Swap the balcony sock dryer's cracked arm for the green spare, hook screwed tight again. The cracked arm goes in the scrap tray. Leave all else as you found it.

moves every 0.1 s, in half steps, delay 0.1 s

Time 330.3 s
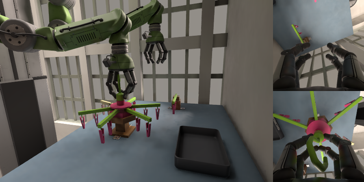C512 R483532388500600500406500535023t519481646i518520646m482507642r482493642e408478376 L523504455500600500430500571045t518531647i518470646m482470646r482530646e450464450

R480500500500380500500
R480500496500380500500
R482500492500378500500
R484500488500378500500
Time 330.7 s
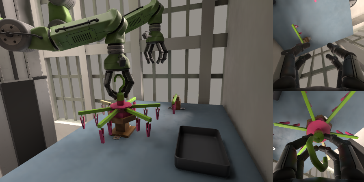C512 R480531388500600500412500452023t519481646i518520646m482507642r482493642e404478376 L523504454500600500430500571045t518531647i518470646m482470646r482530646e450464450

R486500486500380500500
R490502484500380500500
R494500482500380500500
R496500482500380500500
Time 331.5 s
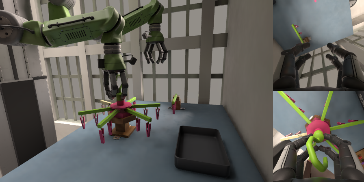C512 R478531381499600500556500417023t519481646i518520646m482507642r482493642e402473373 L523504454500600500430500571045t518531647i518470646m482470646r482530646e450464450

Rt499509497i501487496m500500499r500500499
Rt499506498i501492498m500505502r500495502
Rt500503499i501495499
R498500500500504500500t500501500i500498500m500500501r500500501
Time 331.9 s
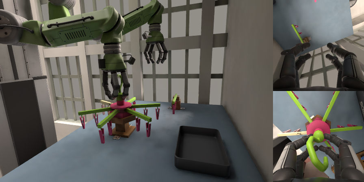C512 R478531381500600500561500420024t518480646i518520647m482509643r482491643e401472373 L523504455500600500430500571045t518531647i518470646m482470646r482530646e450464450

R498502500500510500500t501500500i500500499m500497499r500503499
R496502502500526500500t500499500i500501500m500498499r500502499
R494502506500546500500t500499499i500502499m500500499r500500499
R494502512500576500500t500498500i500502500m500502500r500498500
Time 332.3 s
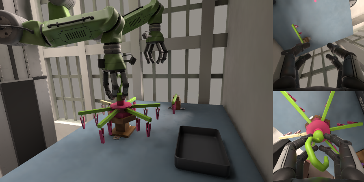C512 R478531381500600500550500413028t519478647i518521647m482508643r482492643e402473373 L523504455500600500430500571045t518531647i518470646m482470646r482530646e450464450

R494500516500604500500t500495500i500506500m500509501r500491501
R498500518500620500500t500494500i500507500m500514503r500486503
R500500518500624500500t500497500i500504500m500514503r500486503
R504502518500624500500i500501500m500510502r500490502
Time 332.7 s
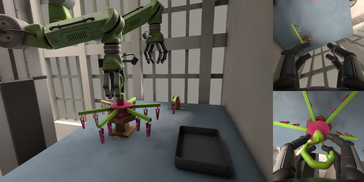C512 R478531385500600500478500402039t519473647i518528647m482518644r482482645e402475374 L523504455500600500430500571045t518531647i518470646m482470646r482530646e450464450

R508502516500624500500i500499500m500506501r500494501
R510502512500624500500
R512500508500624500500m500502501r500498501
R516500504500622500500
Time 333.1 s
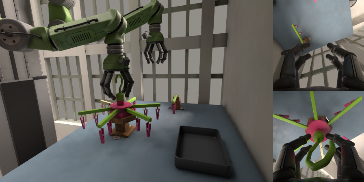C512 R480531388500600500411500455038t519473647i518527647m482526646r482474646e404478375 L523504455500600500430500571045t518531647i518470646m482470646r482530646e450464450

R516500502500622500500
R516500498500624498500
R514500494500624498500
R512502488500624500500
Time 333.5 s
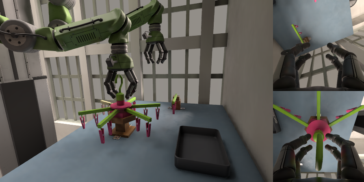C512 R484531388500600500408500540038t519473647i518527647m482527647r482473647e408478376 L523504455500600500430500571045t518531647i518470646m482470646r482530646e450464450

R510502486500624500500
R508502484500622500500
R504500482500622500500
R500500480500624500500
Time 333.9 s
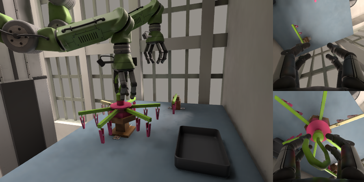C512 R486532385500600500472500596038t519473647i518527647m482527647r482473647e410479375 L523504455500600500430500571045t518531647i518470646m482470646r482530646e450464450

R496500480500624498500
R492502482500622500500
R486502484500622500500
R484500486500624500500
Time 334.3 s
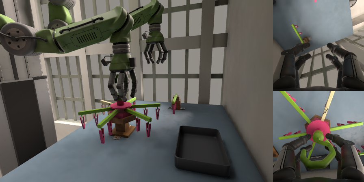C512 R486531381500600500556500583038t519473647i518527647m482527647r482473647e410481373 L523504455500600500430500571045t518531647i518470646m482470646r482530646e450464450

R482500490500624500500
R480502494500622500500
R480502496500614500500
R486502498500574500500
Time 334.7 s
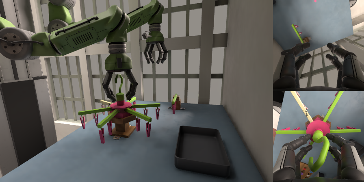C512 R482531379500600500600500510038t519473647i518527647m482527647r482473647e407484373 L523504455500600500430500571045t518531647i518470646m482470646r482530646e450464450

R494500500500530500500
hold
hold
R500502498500492500500t500503500i500497500m500497500r500503500
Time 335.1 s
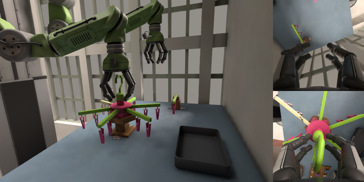C512 R481531379500600500599500487038t519473647i518527647m482527647r482473647e406486372 L523504455500600500430500571045t518531647i518470646m482470646r482530646e450464450

R500502498500482500500t500509500i500492500m500491500r500509500
R502500500500468500500t500507500i500494500m500495500r500506500
R504500500500454500500t500505498i500493498m500493498r500507498
R510500502500424500500t500508497i500489496m500489496r500511496
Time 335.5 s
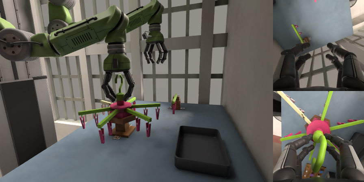C512 R482531379500600500600500503026t519479647i518521647m482521647r482480647e407485372 L523504454500600500430500571045t518531647i518470646m482470646r482530646e450464450

R514500504500396500500t500511496i500484494m500484494r500516494
R514500510500380500500
R512500512500378498500t500512496i500484495r500508497
R508500514502378498500
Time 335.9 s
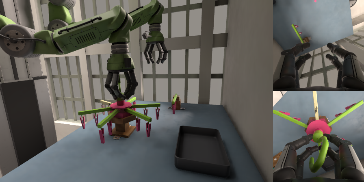C512 R485532381500600500572501569023t519480646i518519646m482507642r482493642e409482373 L523504454500600500430500571045t518531647i518470646m482470646r482530646e450464450

R506500516500378500500r500503499
R502500518500376500500
R498500520500376500500
R494500518500378500500
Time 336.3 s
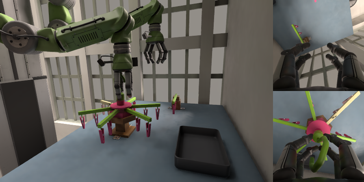C512 R486531384500600500493500600023t519481646i518519646m482507642r482494642e410480374 L523504455500600500430500571045t518531647i518470646m482470646r482530646e450464450

R490500516500378500500
R486500514500378500500
R482500512500376500500
R482500508500378500500
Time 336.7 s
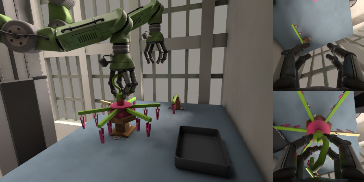C512 R484531387500600500419500559023t519481646i518520646m482507642r482494642e409479376 L523504455500600500430500571045t518531647i518470646m482470646r482530646e450464450

R480500504500378500500
R480500500500378500500
R480500496500376500500
R480500492500376500500
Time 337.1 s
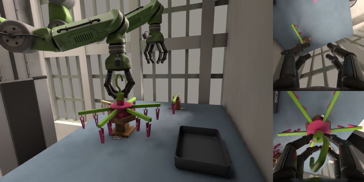C512 R481531388500600500403500476023t519481646i518520646m482507642r482494642e406479376 L523504455500600500430500571045t518531647i518470646m482470646r482530646e450464450

R482500488500378500500
R486500486500378500500
R490500484500376500500
R494500482500376500500
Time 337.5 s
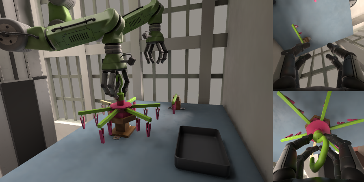C512 R478531386500600500457500410023t519481646i518520646m482507642r482494642e402478375 L523504455500600500430500571045t518531647i518470646m482470646r482530646e450464450

R496500482500378500500
R502500482500378500500
R504500484500386500500
R502500490500426500500
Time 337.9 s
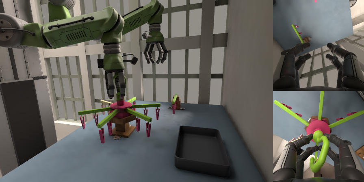C512 R478531382500600500541500409023t519481646i518520646m482507642r482494642e401475373 L523504454500600500430500571045t518531647i518470646m482470646r482530646e450464450

R500500496500470500500
hold
R498500500
Rt500508497i501487495m500498499r500502499
R496500500500504500500t500503499i500496499m500499500r500501500
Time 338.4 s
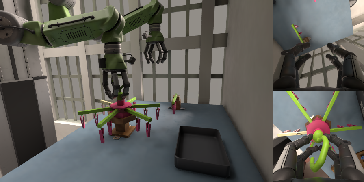C512 R478531381500600500560500420023t519481646i518520646m482507642r482494642e402473373 L523504455500600500430500571045t518531647i518470646m482470646r482530646e450464450

R496500502500510500500t500499500i500501500m500501500r500499500
R496500504500524500500t500499500i500501500
R496500506500544498500t500498500i500502500m500502500r500498500e498492502 Le500500500
R494502510500578498500t500498500i500502500m500503500r500497500
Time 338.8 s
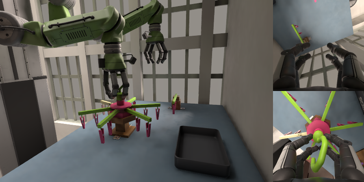C512 R478531382499600500550500414027t519479646i518522647m482508642r482493642e402473373 L523504454500600500430500571045t518531647i518470646m482470646r482530646e450464450

R492502514500606500500t500494500i500505500m500509502r500491502
R496502518500620500500t500494500i500505500m500513503r500486503
R502500518500622500500t500496500i500503500m500513504r500486504
R504502518500622500500t500499500m500510503r500489503
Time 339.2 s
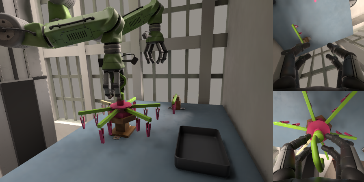C512 R478531385500600500478500402037t519473647i518526647m482518644r482482644e402474374 L523504455500600500430500571045t518531647i518470646m482470646r482530646e450464450

R508500516500624500500m500506502
R510500512500624500500m500504501
R514500508500624498500r500498500
R514502504500622498500
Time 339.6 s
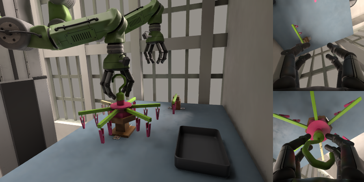C512 R480531388499600500411499454038t519472647i518527647m482526647r482474647e404476376 L523504455500600500430500571045t518531647i518470646m482470646r482530646e450464450

R516502502500622500500
R516500498500622500500
R516500494500624500500
R512500490500624498500
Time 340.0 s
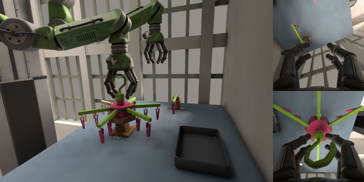C512 R484531388500600500408500539038t519472647i518527647m482527647r482473646e408477376 L523504455500600500430500571045t518531647i518470646m482470646r482530646e450464450

R510500486500622498500
R506500482500622500500
R504500482500624500500
R500502482500624500500
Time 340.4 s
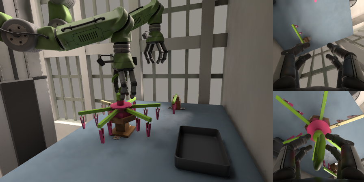C512 R486531385500600500472500596038t519472647i518527647m482527647r482473646e410478375 L523504455500600500430500571045t518531647i518470646m482470646r482530646e450464450

R496500482500622500500
R492502482500622500500
R488502482500622500500
R484502486500624500500
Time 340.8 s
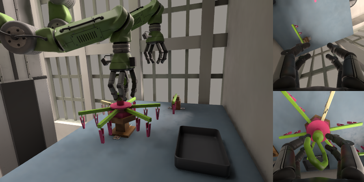C512 R486531381500600500556500583038t519472647i518527647m482527647r482473646e410480374 L523504455500600500430500571045t518531647i518470646m482470646r482530646e450464450

R482500490500624500500
R480502494500622500500
R480502496500614500500
R486500498500574500500
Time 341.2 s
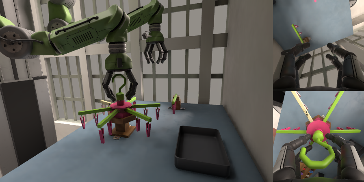C512 R482531379500600500599500511038t519472647i518527647m482527647r482473646e407483373 L523504455500600500430500571045t518531647i518470646m482470646r482530646e450464450

R494500498
hold
R498502500500500500500
hold
hold
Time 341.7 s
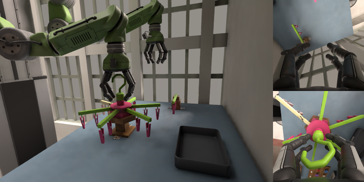C512 R481531379500600500599500488038t519472647i518527647m482527647r482473646e406485372 L523504455500600500430500571045t518531647i518470646m482470646r482530646e450464450

R500500500500484500500t500503500i500497500m500497500r500502500
R502500500500470500500t500508500i500492500m500491500r500508500
R504500500500466500500t500512500i500489500m500489500r500512500
R502502500500470498500t500504499i500494499m500494499r500506499
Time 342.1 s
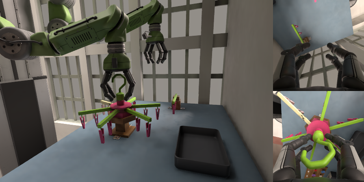C512 R482531379500600500600500498032t519476647i518524647m482524647r482475646e407484372 L523504455500600500430500571045t518531647i518470646m482470646r482530646e450464450

R502500500500472498500t500508497i500487496m500488496r500511496
R502502500500470500500t500514494i500480491m500483492r500516492
R508500502500440500500i500479491m500484493r500516493
R512500504500404500500t499516494i500477491m500488495r500512495
